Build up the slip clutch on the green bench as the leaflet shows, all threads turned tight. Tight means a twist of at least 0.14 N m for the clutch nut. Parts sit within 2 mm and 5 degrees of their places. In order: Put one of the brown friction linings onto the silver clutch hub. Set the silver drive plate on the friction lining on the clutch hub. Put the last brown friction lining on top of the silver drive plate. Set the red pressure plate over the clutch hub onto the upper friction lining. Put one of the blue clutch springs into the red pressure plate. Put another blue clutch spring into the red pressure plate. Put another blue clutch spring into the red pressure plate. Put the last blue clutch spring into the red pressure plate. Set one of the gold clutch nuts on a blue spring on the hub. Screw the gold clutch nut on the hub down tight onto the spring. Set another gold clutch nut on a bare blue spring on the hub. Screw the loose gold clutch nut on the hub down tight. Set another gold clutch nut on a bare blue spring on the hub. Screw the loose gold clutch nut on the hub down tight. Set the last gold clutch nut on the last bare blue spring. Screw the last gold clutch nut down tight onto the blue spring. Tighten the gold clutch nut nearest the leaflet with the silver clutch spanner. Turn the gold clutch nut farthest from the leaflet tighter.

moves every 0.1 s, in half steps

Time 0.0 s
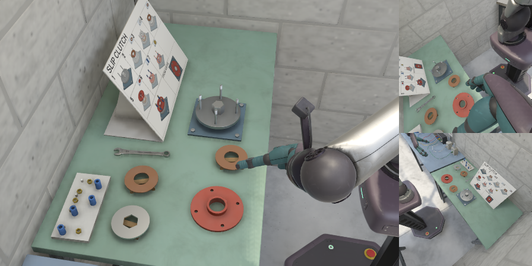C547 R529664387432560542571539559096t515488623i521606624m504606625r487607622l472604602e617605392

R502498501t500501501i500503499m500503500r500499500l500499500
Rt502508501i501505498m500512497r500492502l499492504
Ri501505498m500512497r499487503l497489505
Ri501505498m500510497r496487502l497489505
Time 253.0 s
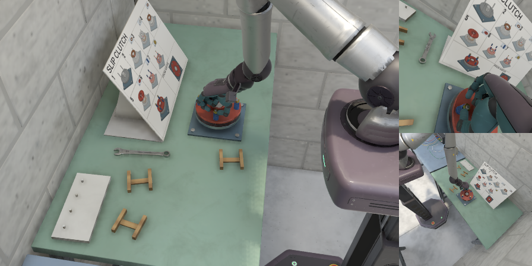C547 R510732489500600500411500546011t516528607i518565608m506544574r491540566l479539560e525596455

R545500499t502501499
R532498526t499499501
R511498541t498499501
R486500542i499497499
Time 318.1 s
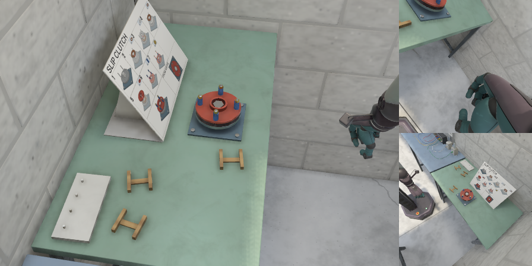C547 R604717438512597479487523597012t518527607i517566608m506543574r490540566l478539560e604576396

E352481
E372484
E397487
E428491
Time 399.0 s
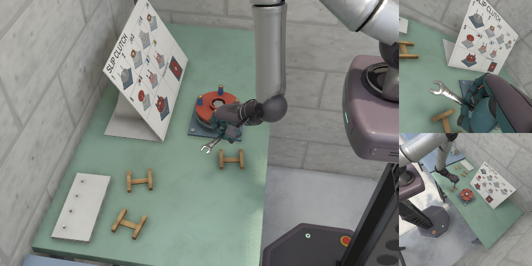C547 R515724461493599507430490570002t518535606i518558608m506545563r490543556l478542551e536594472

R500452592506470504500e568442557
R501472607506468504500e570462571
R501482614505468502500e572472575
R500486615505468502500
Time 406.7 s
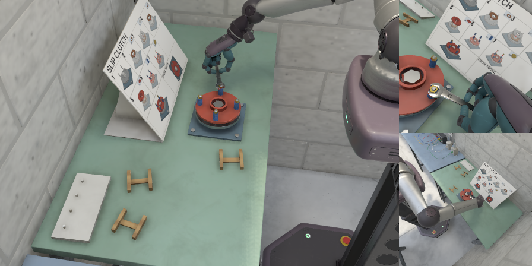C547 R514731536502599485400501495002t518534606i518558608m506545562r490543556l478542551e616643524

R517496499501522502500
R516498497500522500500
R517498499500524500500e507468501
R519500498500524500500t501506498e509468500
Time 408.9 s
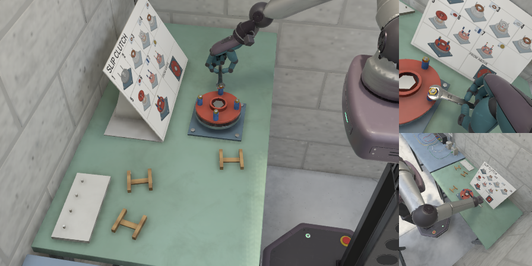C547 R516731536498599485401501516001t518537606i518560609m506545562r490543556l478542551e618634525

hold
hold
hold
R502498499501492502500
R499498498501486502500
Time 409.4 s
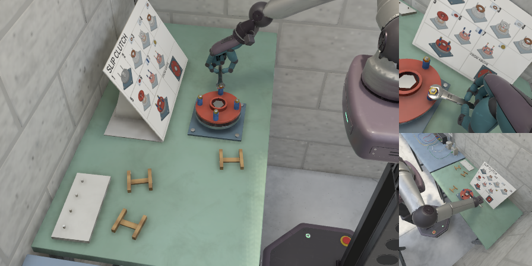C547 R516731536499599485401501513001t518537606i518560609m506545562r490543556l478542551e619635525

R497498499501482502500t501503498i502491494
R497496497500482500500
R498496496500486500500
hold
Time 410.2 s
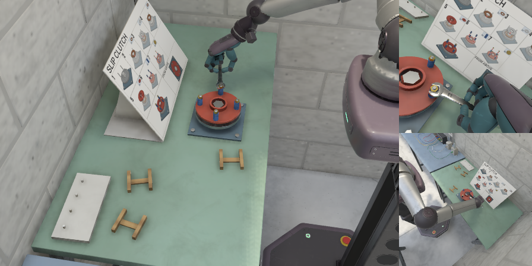C547 R516731536500599485400500502002t519535606i518559608m506545562r490543556l478542551e619640524

hold
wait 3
R502496499
R500496500
R501494502
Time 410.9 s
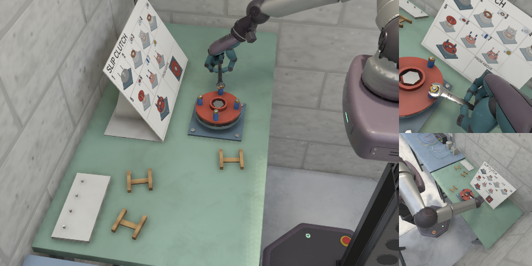C547 R516731536500599484400500502002t519535606i518558608m506545562r490543556l478542551e619640524

R500494504
R501494506
Rt499505498
R500496504
hold
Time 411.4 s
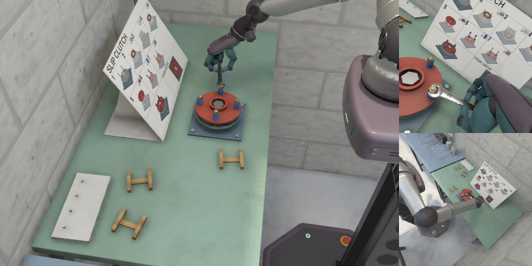C547 R515730536500599484400500502002t519534606i518558608m506545562r490543556l478542551e619640524

R502496504
hold
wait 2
R502500504
hold
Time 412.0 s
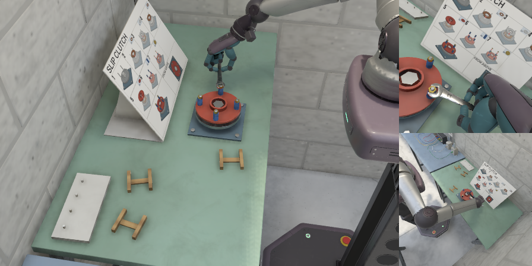C547 R515730536500599484400500502002t518534606i518558608m506545562r490543556l478542551e619640524

R502502504
R503504503
hold
hold
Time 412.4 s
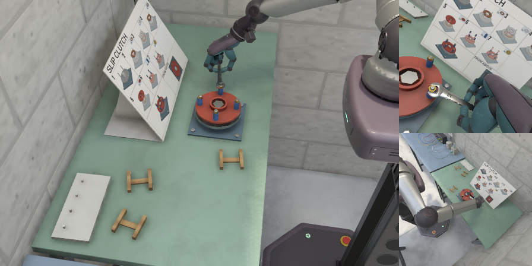C547 R515731536500599484400500502002t518534606i518558608m506545562r490543556l478542551e618641524

hold
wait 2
R501498502502498499500
R499498503502494499500
R497498503500492500500
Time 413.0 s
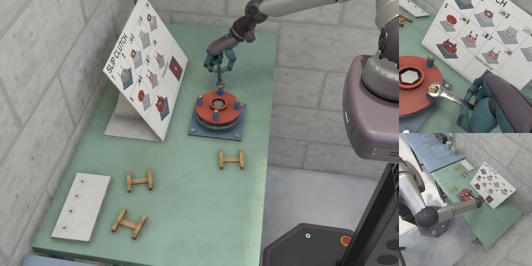C547 R515731536501599485400501500002t518534606i518558608m506545562r490543556l478542551e618641524

R496498502501492502500
hold
hold
hold
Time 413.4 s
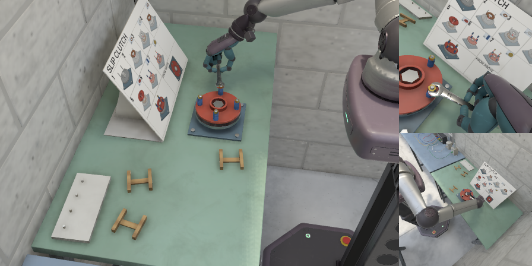C547 R514731537501599485400500497002t518534606i518558608m506545562r490543556l478542551e617642524

hold
hold
R503498501501500497500
R503498501499502494500
R501498502500502491500
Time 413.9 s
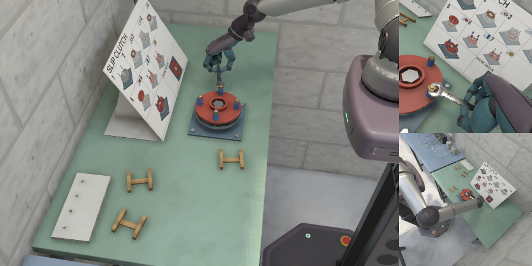C547 R514731537502599485400502497002t518534606i518558608m506545562r490543556l478542551e617642524

R501498502501502488500
hold
R502498504t499507497i501493497
R500498504501500497500
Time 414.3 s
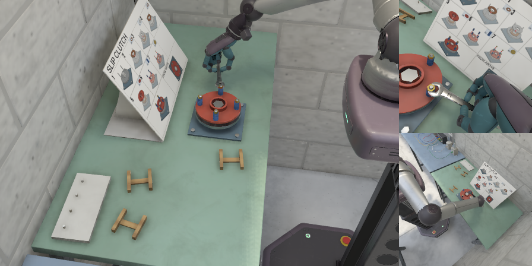C547 R514731537507599485400507498002t518534607i518558608m506545562r490543556l478542551e614639525

R500498504
R498498505
R500498504
hold
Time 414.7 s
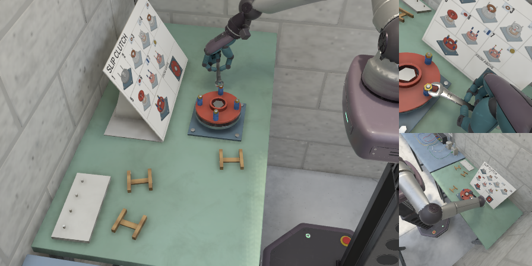C547 R514731539508599485400508498002t518534607i518557608m506545562r490543556l478542551e613639525

R501498502
hold
R501498497
hold
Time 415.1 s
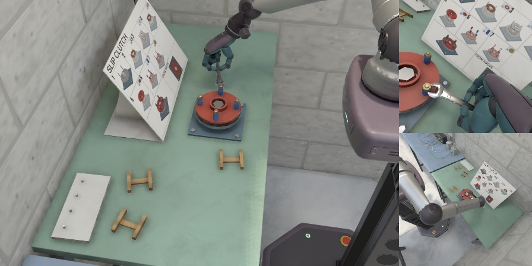C547 R514731539508599485400507498002t518534607i518557608m506545562r490543556l478542551e613639525

hold
hold
hold
R502498495
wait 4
R502498499
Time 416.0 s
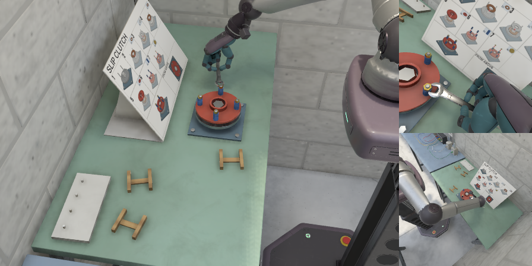C547 R514731539508599485400507498002t517534607i518557608m506545562r490543556l478542551e613639525

R500498500
R499498498500500496500t500508495i501495497
R499496498500498491500e483494501
R498496496500498487500
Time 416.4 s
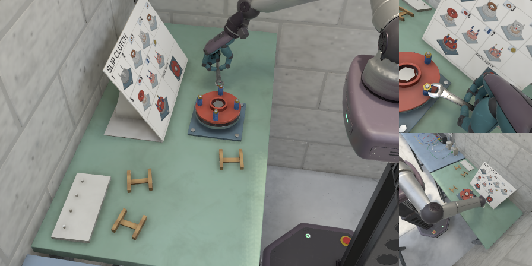C547 R514731539511598485401511498002t517534607i518557608m506545562r490543556l478542551e611638525

R497496497501498484500
R498496496
hold
hold
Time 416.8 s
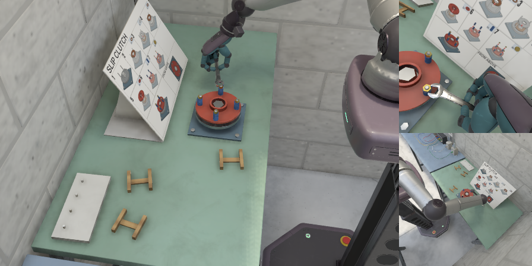C547 R514731539517597486401517497001t517535607i518557607m506545562r490543556l478542551e607636525

hold
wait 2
R500498500
R499498503
R497496503
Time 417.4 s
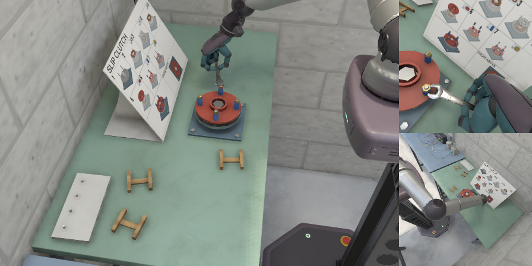C547 R513731539517597486401517497001t517535607i518557607m506545562r490543556l478542551e607636525

R497496503
R498496501
Rt502508496i501495499
hold
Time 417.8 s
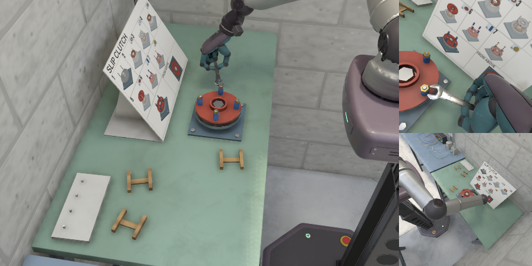C547 R513731540517597486401517497001t517535607i519557608m506545562r490543556l478542551e606636525

hold
hold
R504498498496504502500
R505498498492506502500
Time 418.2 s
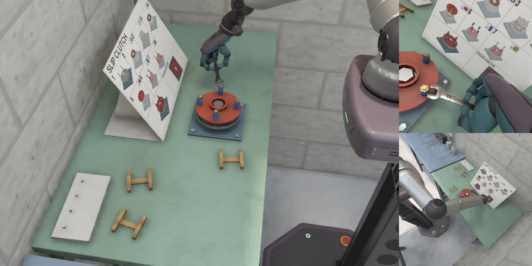C547 R513730540517597485401517498001t517535607i519558609m506545562r490543556l478542551e606636525

R507498497490510502500
R506498495490510502500
hold
hold
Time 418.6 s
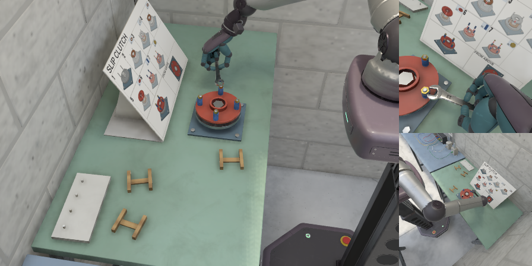C547 R514731539515597479401515502001t517535607i519558609m506545562r490543556l478542551e608638525

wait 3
R501498497499500503500
R503498497501500506500
R503498497499500507500
R504498494501500506500
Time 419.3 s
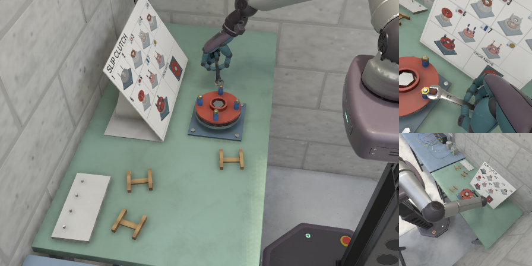C547 R514731539512597478401513502001t517535607i519558609m506545562r490543556l478542551e610639525

R504498494
R503498492
R503498492
R503498492
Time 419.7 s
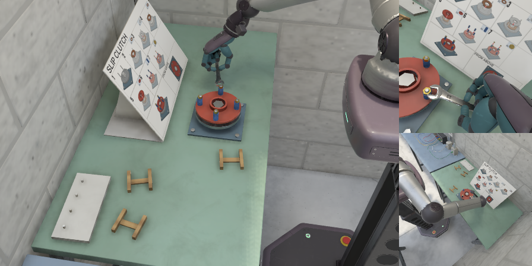C547 R514731538511597478401512502001t517535607i519558609m506545562r490543556l478542551e611639525

R503498492
R503498492
R503498492
R505498491
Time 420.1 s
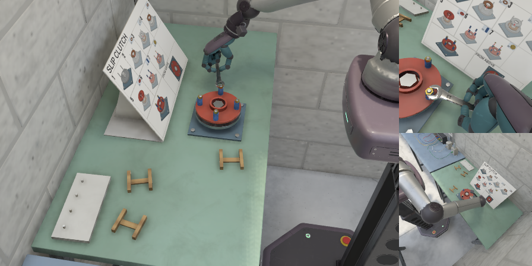C547 R514731537511597478401511502001t517535607i519558609m506545562r490543556l478542551e611638525

R505496491
R503496492
hold
R502498495
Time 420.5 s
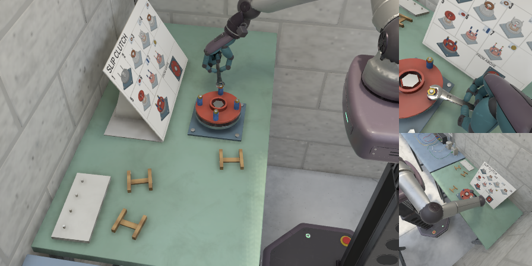C547 R514730536511597479401511502001t517535607i519558609m506545562r490543556l478542551e611638525

hold
hold
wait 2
R502500499
hold
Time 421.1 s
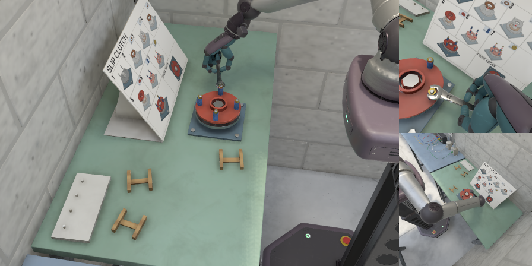C547 R514731536511597478401512502001t517535607i519558609m506545562r490543556l478542551e611638525

R505500498500506500500
R508498498500510500500
R513498499500514500500t502507495
R512498497500514500500e515492500
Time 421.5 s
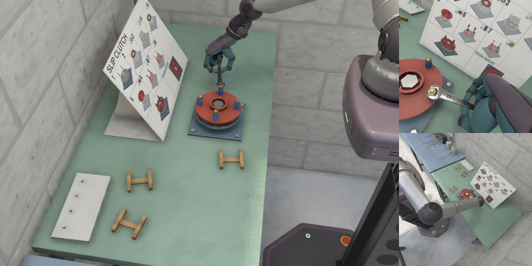C547 R515731536510597478401512507001t517535607i519558609m506545562r490543556l478542551e612636525

R509498496500510500500e511496499
R505498498500506500500e506496499
hold
hold
